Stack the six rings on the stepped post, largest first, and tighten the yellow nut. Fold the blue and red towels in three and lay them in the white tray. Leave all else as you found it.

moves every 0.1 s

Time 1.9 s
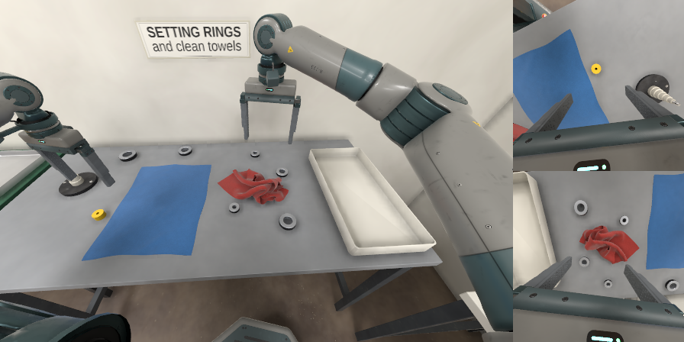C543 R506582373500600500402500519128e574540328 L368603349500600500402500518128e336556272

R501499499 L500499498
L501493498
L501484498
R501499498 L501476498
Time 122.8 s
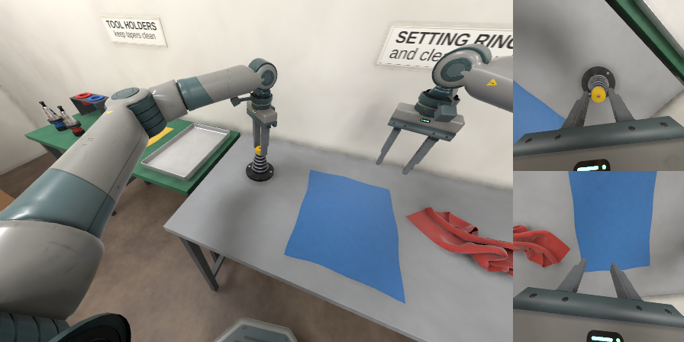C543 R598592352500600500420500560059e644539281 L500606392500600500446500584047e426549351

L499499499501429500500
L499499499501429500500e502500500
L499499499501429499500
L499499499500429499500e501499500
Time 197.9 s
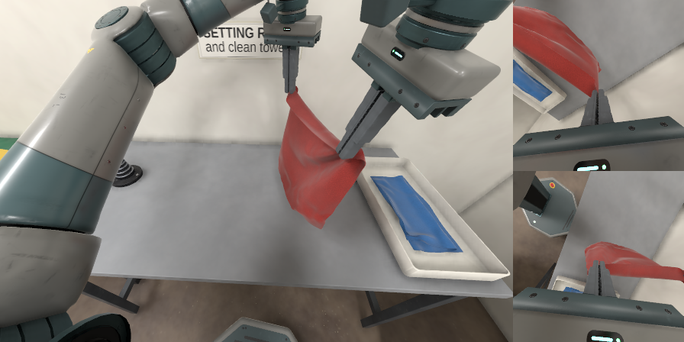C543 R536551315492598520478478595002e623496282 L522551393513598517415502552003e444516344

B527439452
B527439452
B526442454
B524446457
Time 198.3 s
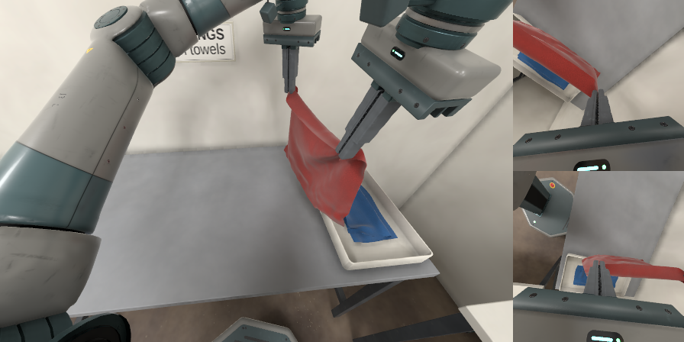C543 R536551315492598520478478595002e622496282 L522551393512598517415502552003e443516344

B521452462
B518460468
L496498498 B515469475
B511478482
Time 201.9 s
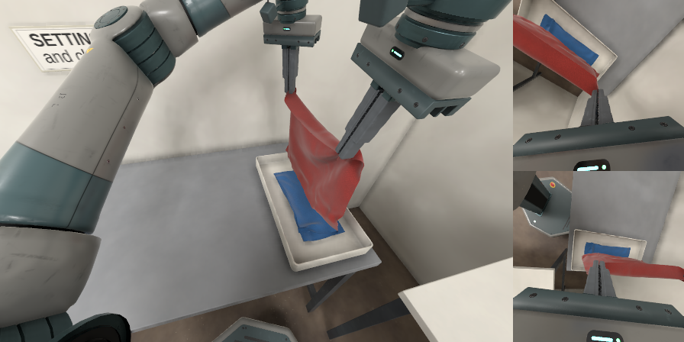C543 R536551315492598520478479595002e622496283 L522551393513598517415502552003e443516345

hold
hold
hold
hold
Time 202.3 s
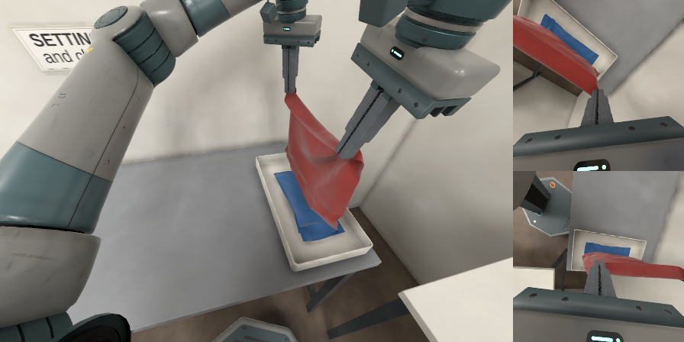C543 R536551315492598520478479595002e622496283 L522551393513598517415502552003e443516345

hold
hold
hold
hold
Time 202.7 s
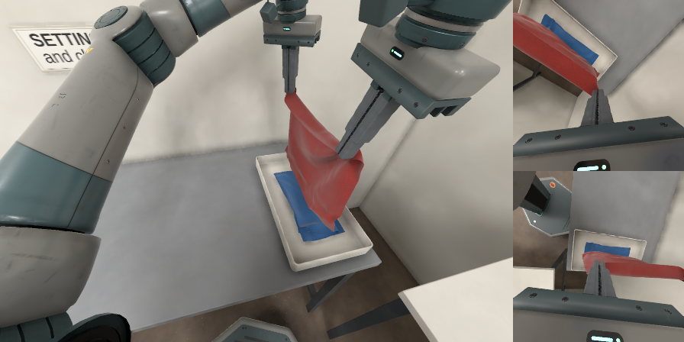C543 R536551315492598520478479595002e622496283 L522551393513598517415502552003e443516345

hold
hold
hold
hold
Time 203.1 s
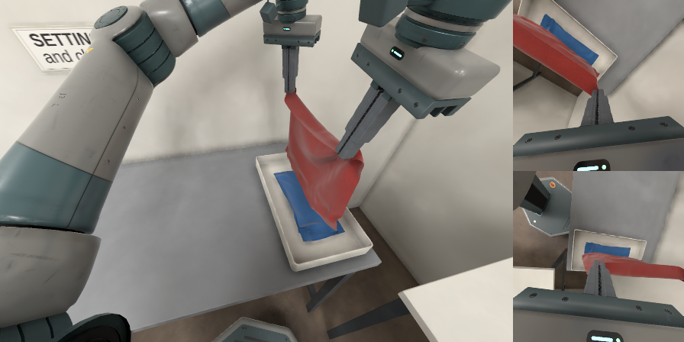C543 R536551315492598520478479595002e622496283 L522551393513598517415502552003e443516345

hold
hold
hold
hold
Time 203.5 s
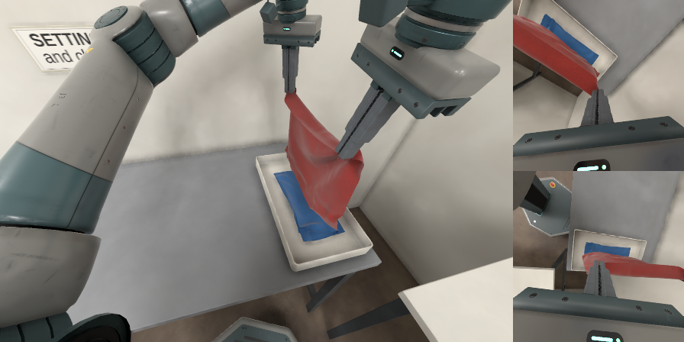C543 R536551315492598520478479595002e622496283 L522551393513598517415502552003e443516345

hold
hold
hold
hold
R511499500 L511499500
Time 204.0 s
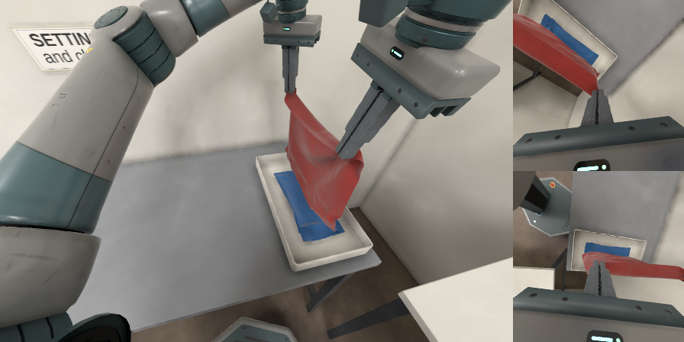C543 R536551315492598520478479595002e622496283 L522551393513598517415502552003e443516345

R524499500500501498500 L524499500500501499500
R539501501 L540500501
R546505501500502497500 L548503501499501499500
R535517500496502496500e519518493 L538514500496501502500
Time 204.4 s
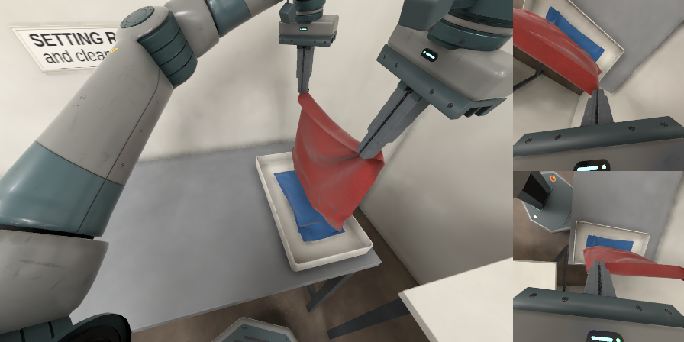C543 R547551316494598520478479595002e629500279 L534551393514598516415503553003e454516344

R517529499491501496500e505516508 L521526499493501505500
R499537498487500496500e493514521 L502537498491500508500
R487540497487500497500 L489541497491500508500
R477537495489500497500 L478538495493500507500
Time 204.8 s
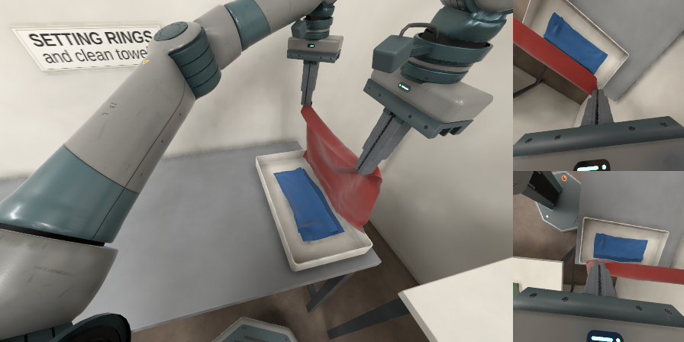C543 R548563316498600508478492597002e629504282 L536562393506600506415502553003e465520343

R468532491493500498500 L470533491495500505500e478517512
R461527489495500499500 L462527489496500504500
R456524488 L456525488
R455523489497500500500 L454524488497500502500
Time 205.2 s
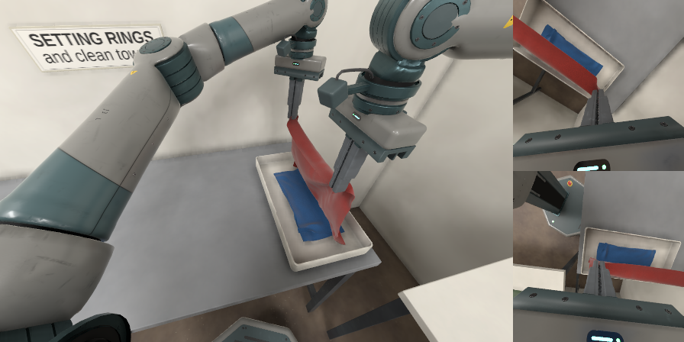C543 R536572313500600502478498598002e620505293 L525572390501600502415500553003e454526347

R457524490e464500529 L456525489
R469529493498500500500 L467529492
R484534495 L482533495
R502540499 L500540498
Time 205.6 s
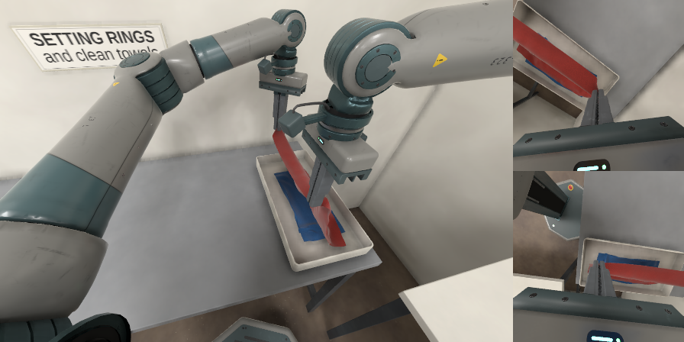C543 R528582311501600500478500598002e611506301 L515582388501600501415500553003e442532350

R516544502 L515544502
R525547504e523534502 L524547504e523525503
R528548505e527534498 L528548505
R528548505 L528548505
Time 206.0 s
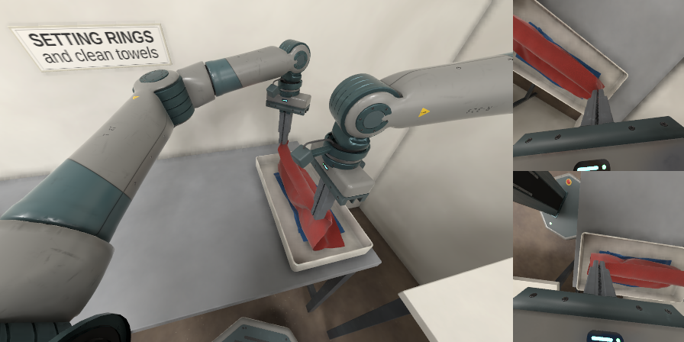C543 R533595312500600500478500598002e616516302 L521595389500600500415500553003e446540351

R526548504 L526548505
R520547503 L520547504
R511545501 L511546502
R494540497 L494541498
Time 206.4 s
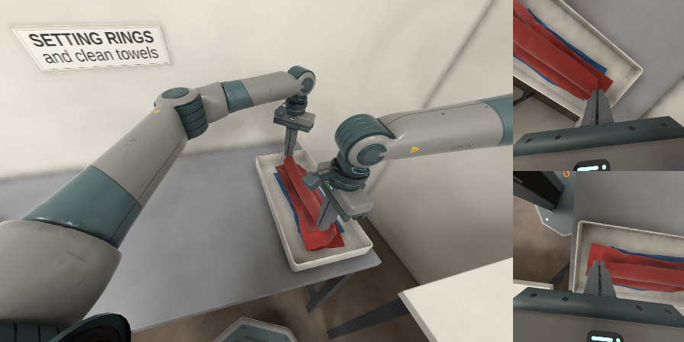C543 R541613314500600500478500598002e622527302 L528612391500600500415500553003e453549351

R477536494e478521524 L478536494
R465531492 L466531491
R462529491 L461528491e461515503
R467525492 L467525492
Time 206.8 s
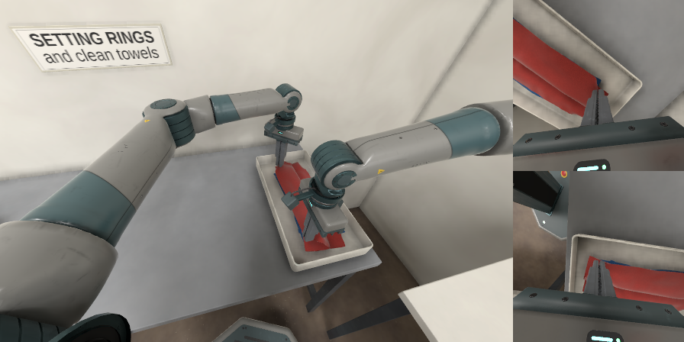C543 R531623311501600500478500598002e614533310 L519623389500600501415500553003e443555352

R476521493 L475521493
R485518495 L485518495
R492516497 L491516496
R496511498 L496511498
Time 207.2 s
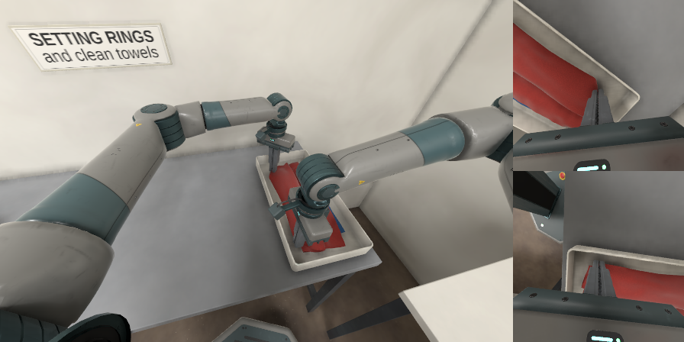C543 R526629310501600500478500598002e607538315 L514629388500600500415500553003e436558352

hold
L500501499
hold
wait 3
L501499499
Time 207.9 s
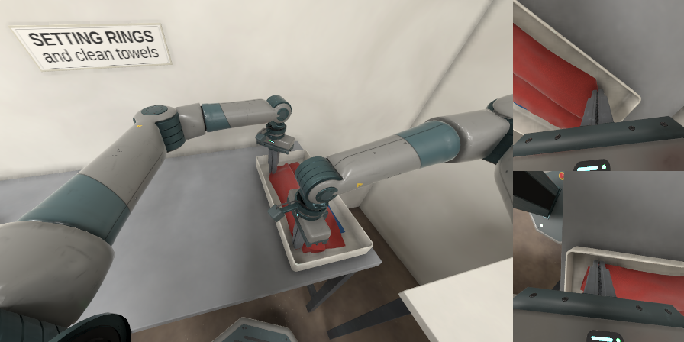C543 R526630310500600500478500598002e607539316 L514630388500600500415500553003e436559352

R500500500
hold
hold
R500499499
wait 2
R504490500 L504490500
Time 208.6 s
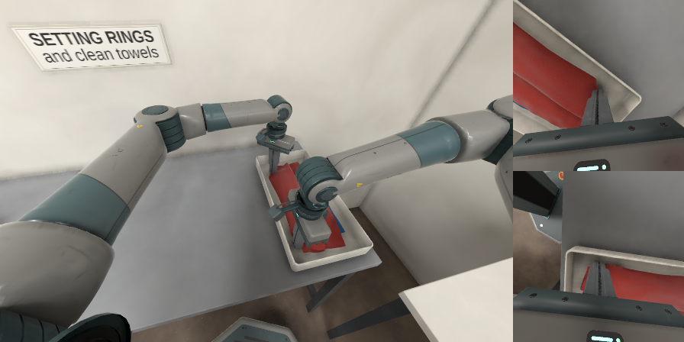C543 R526630310500600500478500598002e607539316 L514630388500600500415500553003e436559352

R508479501 L509479501
R514466502e517475485 L514465503
R518457502e522469480 L518456503
R520452503e525466476 L519451503
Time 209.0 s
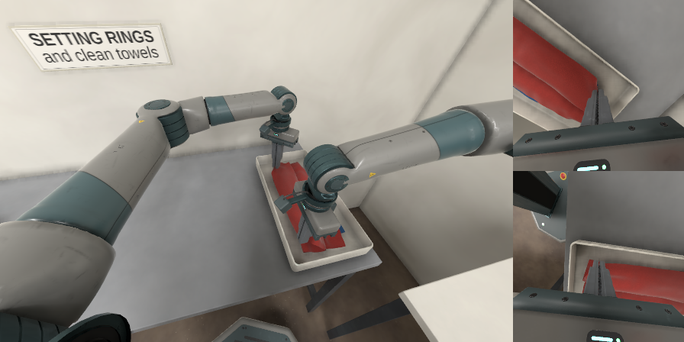C543 R530622311500600500478500598002e611533312 L517622389500600500415500553003e440555352

R519449503 L519448503
R516447503 L516447502
R513446502 L514446502
R510445501 L510445501e522469496
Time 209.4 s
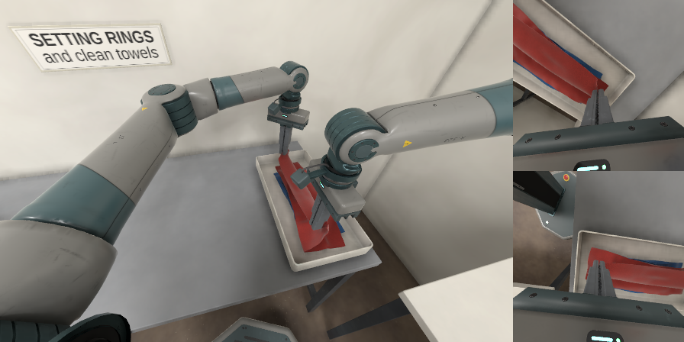C543 R535607312500600500478500598002e618522304 L523607390500600500415500553003e447546351

R508445500 L508445500e520469495
R506445500 L506444500e519468494
R505446500 L505446500e519468493
R504453500 L504452500
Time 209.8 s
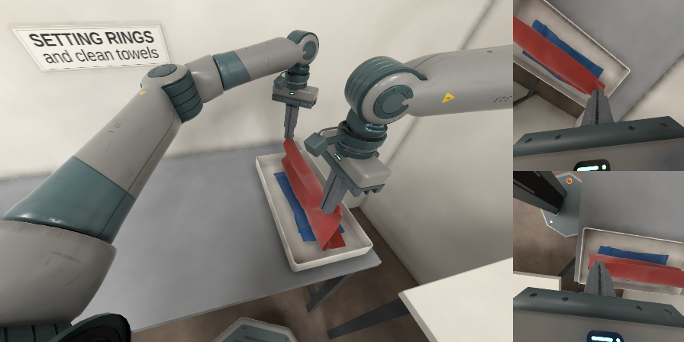C543 R538588313500600500478500598002e620513298 L526588390500600500415500553003e452536349

R503461500 L503461500
R502475500 L502475499
hold
R500495499 L499495499
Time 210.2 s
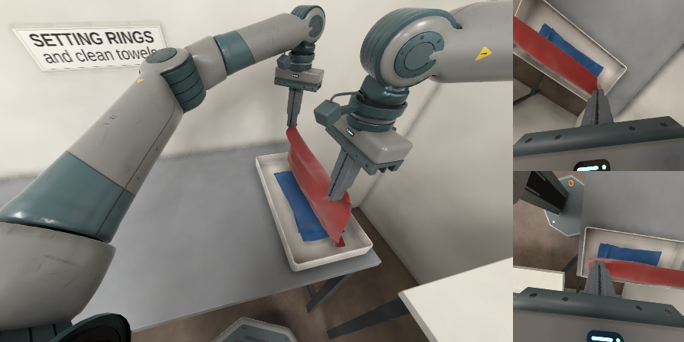C543 R539578313500600500478500598002e621509295 L527578391500600500415500553003e455530348

hold
L499498499
hold
hold
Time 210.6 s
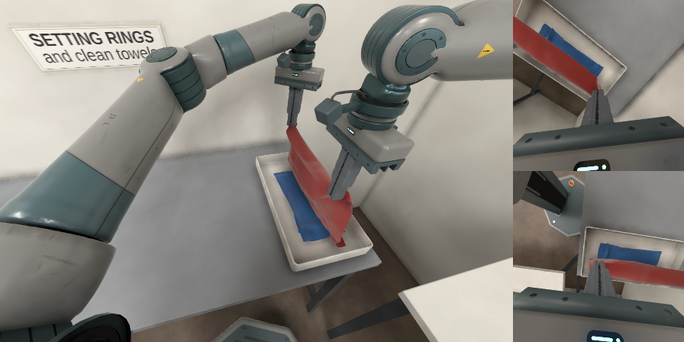C543 R539578313500600500478500598002e621509294 L527578391500600500415500553003e455530348

hold
R498499499
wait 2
R504510500e505506500 L504509500
R510521502e510513499 L509521501
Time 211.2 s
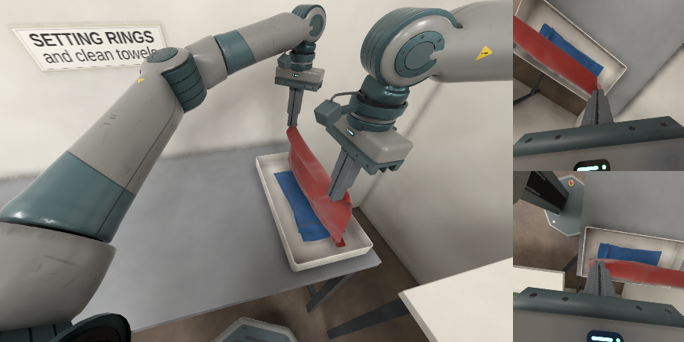C543 R539578313500600500478500598002e621509294 L527578391500600500415500553003e455530348

R517534503 L516535503
R522543504 L521543504
R524547504 L523547505
R525549504 L524549504
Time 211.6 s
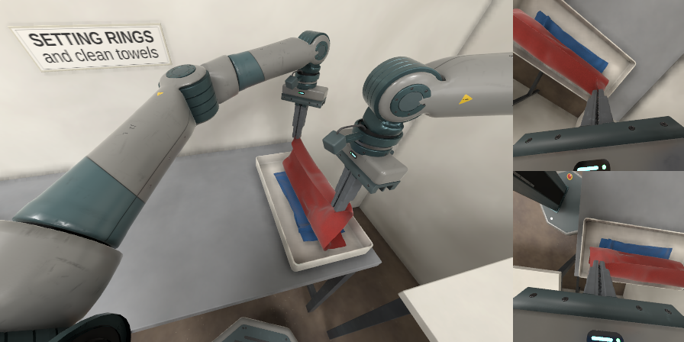C543 R546593315500600500478500598002e626517294 L534593392500600500415500553003e461537348

R525549504e521536495 L524549504
R523549504e519534495 L523549504
R516548503 L516548503
R506545500 L506546501
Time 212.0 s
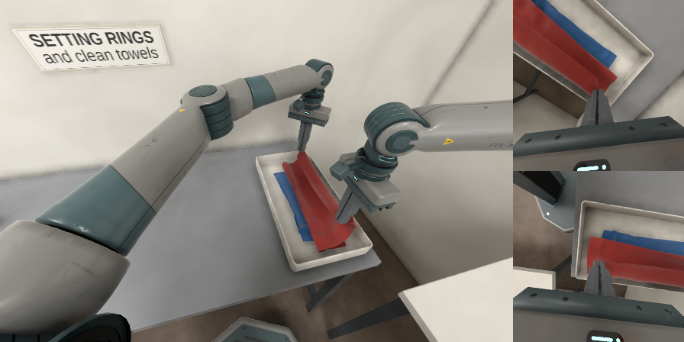C543 R553609316500600500478500598002e632528292 L541609394500600500415500553003e469546347

R490541497 L490541497
R475536494 L475535494e470519509
R465532492 L465531491
R462529491e470516532 L462528491
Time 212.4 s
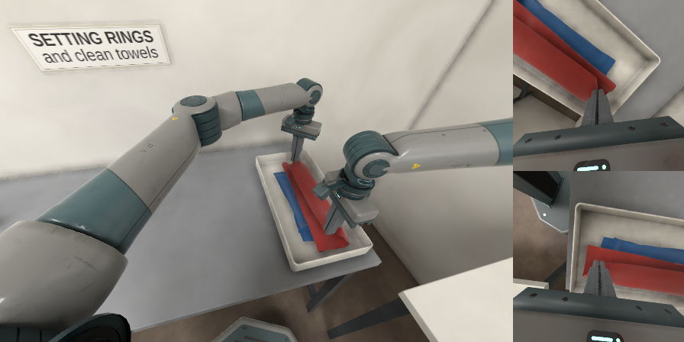C543 R546621315501600500478500598002e628535299 L534620392500600501415500553003e461553349

R468524492 L468525491
R477521494 L477521493
R485518495 L485518495
R492516497 L491516497
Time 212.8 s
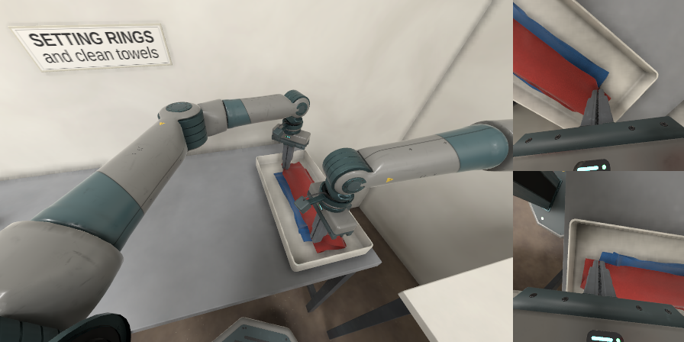C543 R539628313501600500478500598002e621540307 L527628391500600501415500553003e451557351

R496511498 L495511498
hold
hold
hold
hold
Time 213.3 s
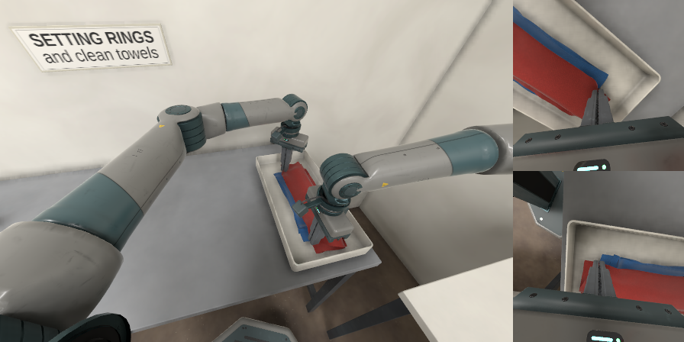C543 R539630313500600500478500598002e620542308 L526630391500600500415500553003e450559351

hold
hold
hold
R499499499
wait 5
R500499496 L497499500
R500499493500500500515 L494499502500500500511
R501499491500500500512 L492499504
R501500490500500500514 L491499504500500500515
